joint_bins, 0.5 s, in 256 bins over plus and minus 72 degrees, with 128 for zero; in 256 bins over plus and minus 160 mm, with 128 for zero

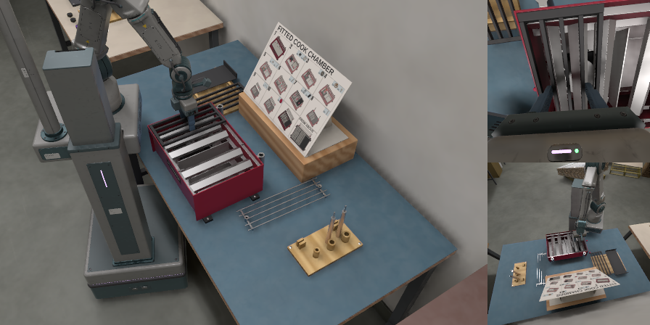R joints 137 20 29 139 -24 25 -20, -59 -306 154, -1 -1 -100, -92 -38 1, 63. Torso joints 542. Base. Camera -1284 -351 1252, 67 -9 -74, -13 -99 0

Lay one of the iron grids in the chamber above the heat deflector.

126 130 126 128 126 126 130 122 128 128 128 128
